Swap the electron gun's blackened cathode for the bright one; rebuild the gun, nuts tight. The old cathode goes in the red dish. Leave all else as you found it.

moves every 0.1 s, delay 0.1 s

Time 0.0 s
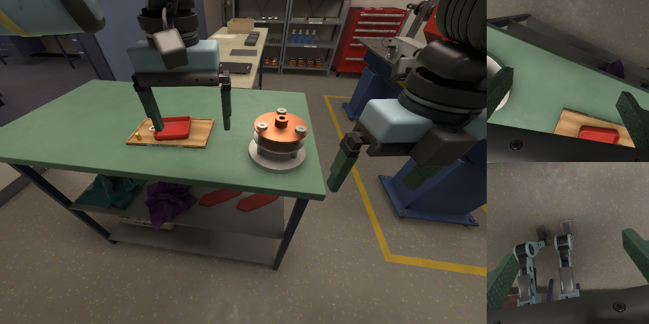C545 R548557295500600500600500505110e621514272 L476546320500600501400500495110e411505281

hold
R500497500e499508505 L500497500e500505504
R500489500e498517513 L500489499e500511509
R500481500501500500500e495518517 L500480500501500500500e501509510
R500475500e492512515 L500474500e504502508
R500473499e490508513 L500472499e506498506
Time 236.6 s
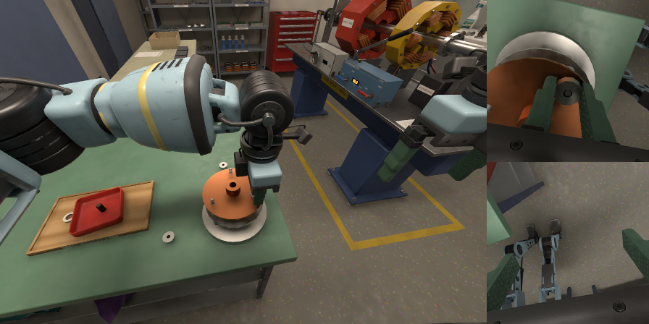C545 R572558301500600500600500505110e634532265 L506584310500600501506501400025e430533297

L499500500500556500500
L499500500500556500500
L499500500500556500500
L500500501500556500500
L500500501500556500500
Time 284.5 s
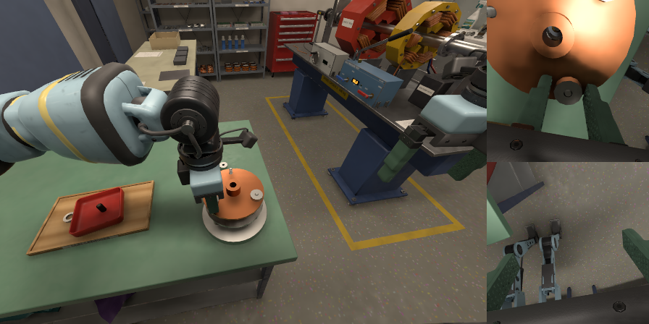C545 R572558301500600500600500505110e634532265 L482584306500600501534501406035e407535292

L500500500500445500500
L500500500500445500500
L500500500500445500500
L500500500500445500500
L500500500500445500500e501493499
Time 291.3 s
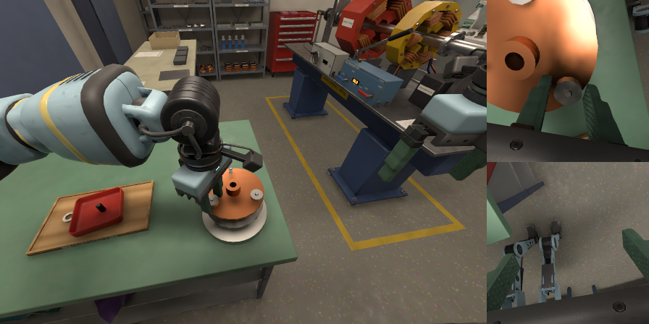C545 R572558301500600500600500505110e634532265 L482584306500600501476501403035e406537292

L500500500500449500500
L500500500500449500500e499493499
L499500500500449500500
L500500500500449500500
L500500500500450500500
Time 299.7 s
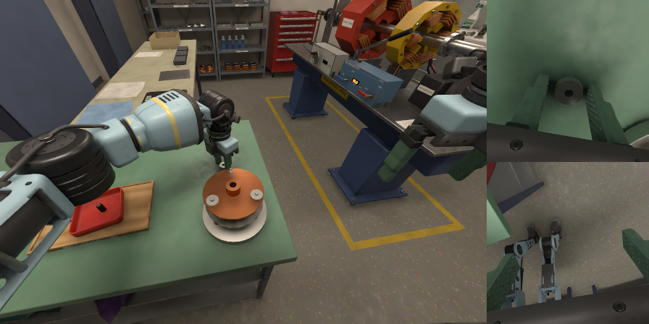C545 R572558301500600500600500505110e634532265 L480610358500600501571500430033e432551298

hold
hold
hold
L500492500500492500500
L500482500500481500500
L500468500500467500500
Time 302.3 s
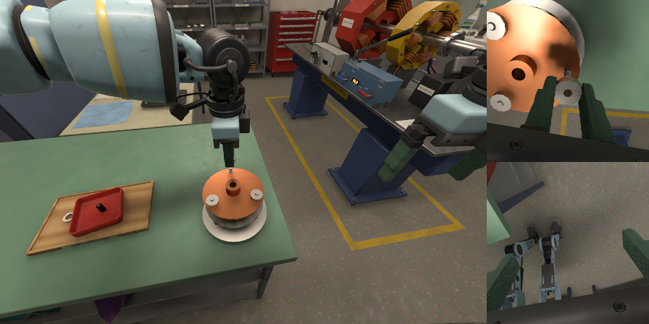C545 R572558301500600500600500505110e634532266 L490576328500600501490499600025e424512291

L500512500500497500500
L500509500
L500508500
L500508500
L500508500
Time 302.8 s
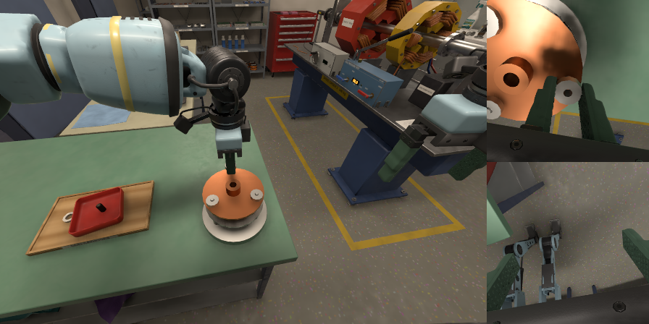C545 R572558301500600500600500505110e634532266 L491582328500600501488499599025e424514292

L500507500
L500505500
L500502500
hold
hold
L500502500500523500500
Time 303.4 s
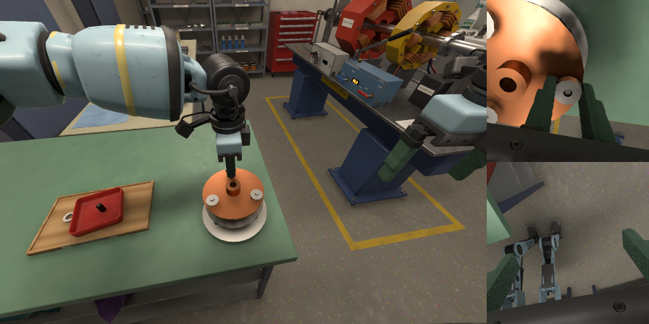C545 R572558301500600500600500505110e634532266 L490583328500600501488500599025e424515292

L500502500500546500500
L500502500501555500500
L500502500501556500500
L500502500500557500500
L500502500500557500500e499507502
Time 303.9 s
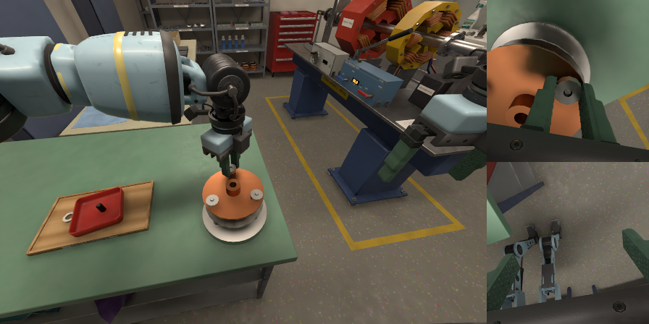C545 R572558301500600500600500505110e634532266 L490583328500600501566500576025e423519293

L500502500500557500500
L500502500500557500500
L500502500500557499500
L501501500500556499500
L501501500500556500500
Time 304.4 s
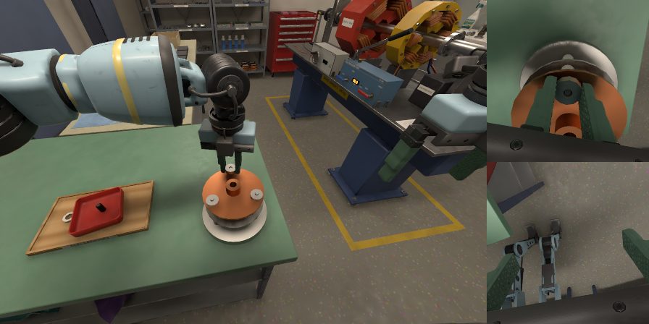C545 R572558301500600500600500505110e634532266 L490583328500600501598500481025e422523294

L501501500500557499500e498506501
L501501500500557499500
L501501500500557500500
L501501500500557500500
L501501500500557499500
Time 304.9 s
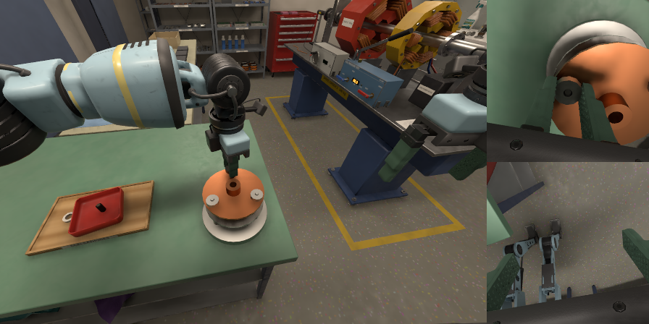C545 R572558301500600500600500505110e634532266 L490583328499600501523501403025e421528295

L501501500500557500500e500506501
L501501500500557500500
L501501500500556499500
L501501500500556500500
L501501500500556500500e499503500
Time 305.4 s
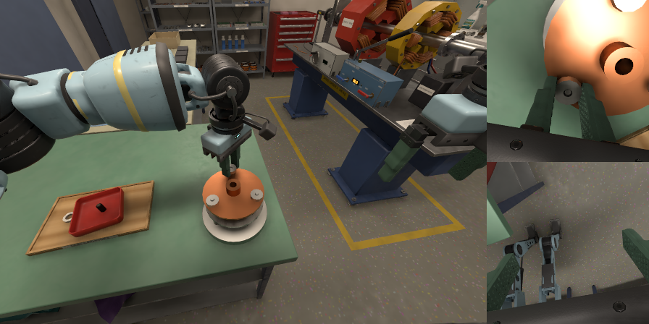C545 R572558301500600500600500505110e634532266 L490583328500600501435500424025e421531296

L501501500500556499500
L501501500500556500500
L501501500500557500500
L501501500500557500500
L501501500500554500500
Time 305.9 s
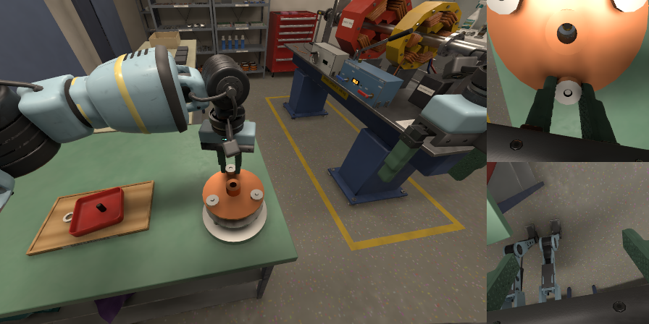C545 R572558301500600500600500505110e634532266 L490584328500600501404499528025e421534296

L501501500500545500500e500501500
L501501500500534500510
L501501500500519500500
L500500501500507500500
hold
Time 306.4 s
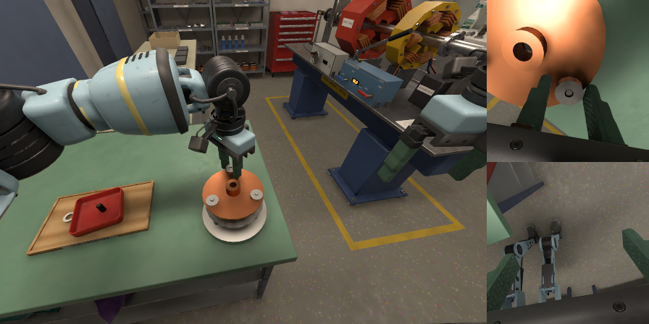C545 R572558301500600500600500505110e634532266 L491584328500600501431499572035e421534296

hold
hold
L500500500500477500500
L500500500500454500500
L500500500500445500500
L500500500500444500500e499495499
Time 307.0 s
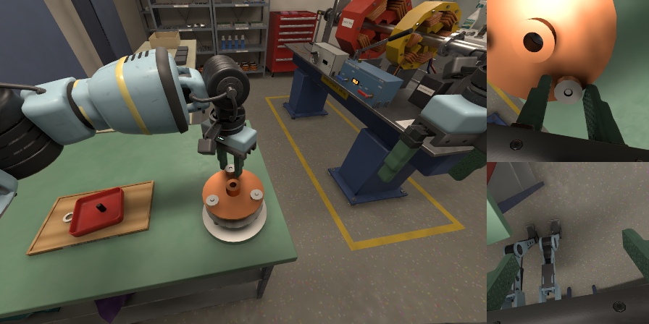C545 R572558301500600500600500505110e634532266 L490584329500600501411499546035e421534296

L500500500500444500500
L500500499500444500500
L500500499500445500500
L500500500500445500500e500494499
L500500501500444499500
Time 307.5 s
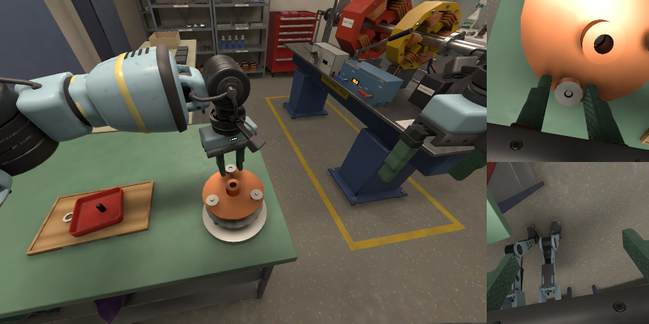C545 R572558301500600500600500505110e634532266 L490584328499600501415500447035e421532296

L500500500500444499500
L500500500499445500500
L500500500499445500500e501493499
L500500500500445500500
L500500500500444500500
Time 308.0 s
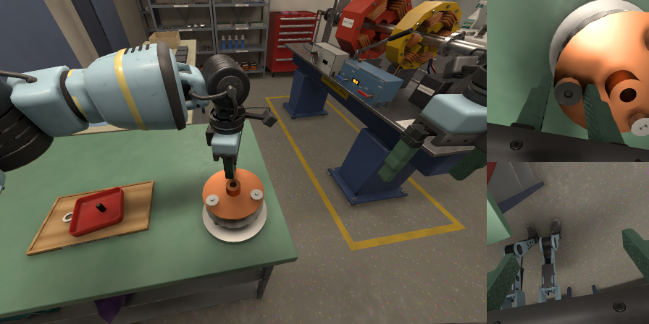C545 R572558301500600500600500505110e634532266 L491584328500600500502500400035e421529295

L500501500500444500500
L500500500500445500500
L500499500500445500500e501490498
L500500499500445501500
L500500500500444500500
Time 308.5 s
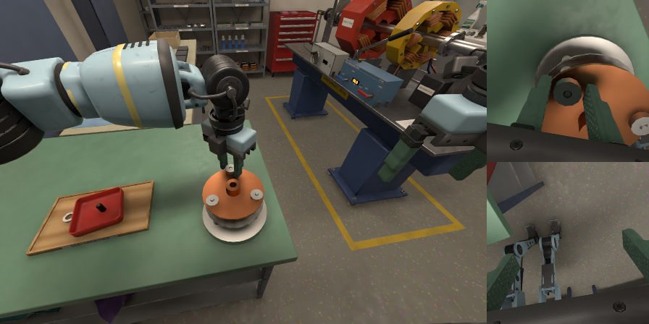C545 R572558301500600500600500505110e634532266 L490584329500600501587500451035e421526295

L500501500499444500500
L500500500500444500500
L500500500500445500500e502489497
L500499500500445500500
L500500500500444500500
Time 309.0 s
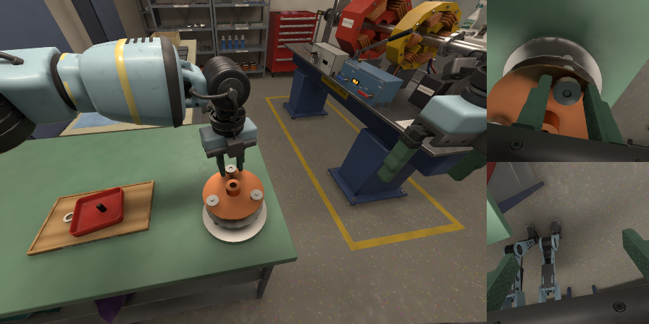C545 R572558301500600500600500505110e634532266 L491584328500600501587500549035e422521294

L500500500500444500500
L500500500499447500500
L500500500499455500500
L500500500500466500500
L500500500500481500500
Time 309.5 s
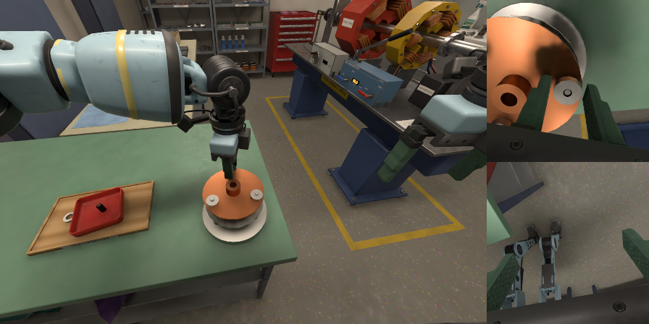C545 R572558301500600500600500505110e634532266 L491584329500600500508500600035e423517293

hold
hold
L500500500500500500465
hold
hold
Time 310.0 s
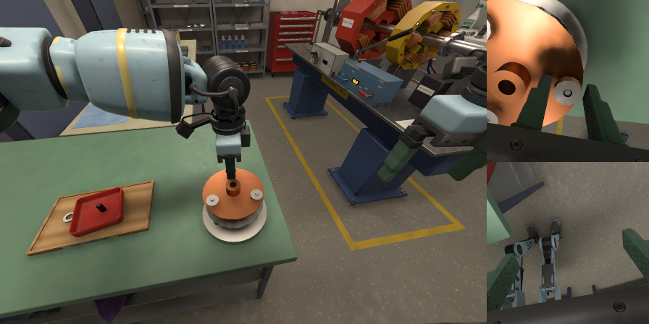C545 R572558301500600500600500505110e634532266 L491584328500600500491500600025e424516292

hold
hold
hold
L500500500500524500500
L500500500500547500500
L500500500500555500500e498507502
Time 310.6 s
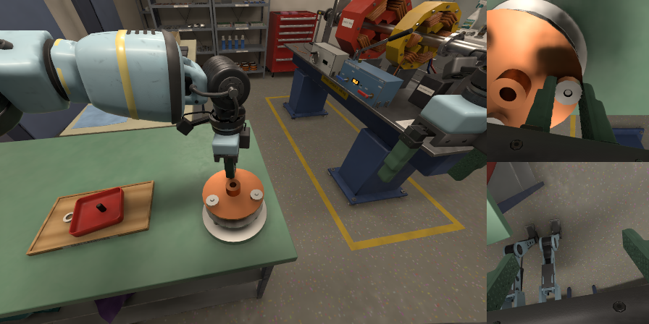C545 R572558301500600500600500505110e634532266 L491584328500600500515500599025e423517293

L500500500501555500500
L500500501501556500500
L500500501500557500500
L500500501500556499500
L500500501500556499500
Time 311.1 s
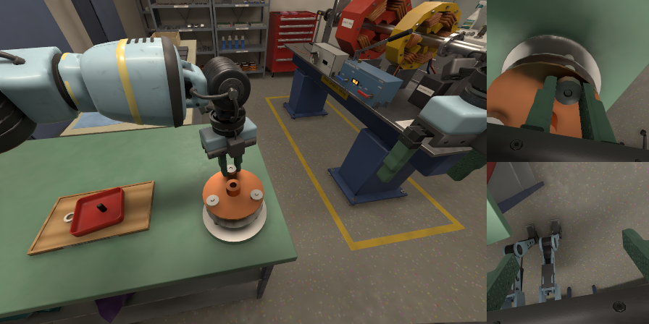C545 R572558302500600500600500505110e634533266 L490584329499600500593500538025e422522294

L500500501500556499500
L501500501500556499500e498506501
L501500501500556499500
L501500501500556499500
L501500501500556499500
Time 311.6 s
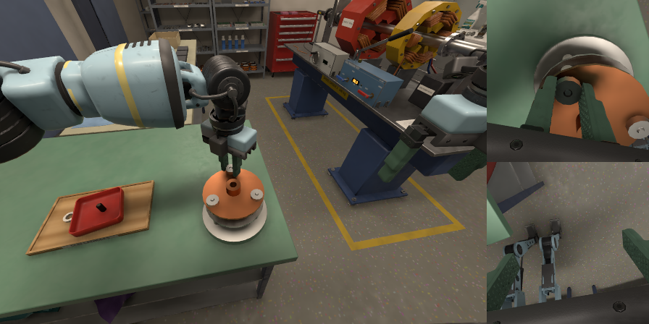C545 R572558301500600500600500505110e634532266 L490584328499600500580501439025e422526295

L501500501500556499500
L501500501500556499500e498503500
L501500501500556499500
L501500500500556499500
L501500500500556499500
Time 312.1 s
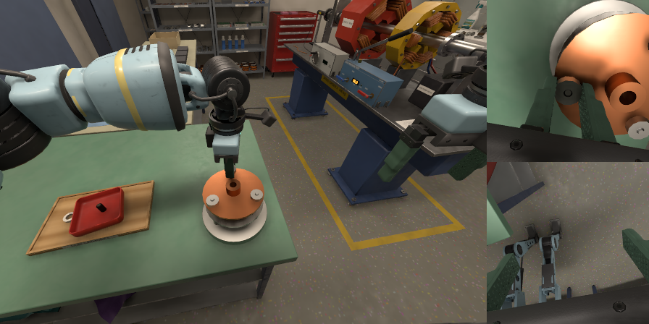C545 R572558301500600500600500505110e634532266 L490584328499600501488501401025e421529295

L501500500500556499500
L501500500500556500500
L501500500500556500500
L501500500500556500500e499503500
L501500500500556500500
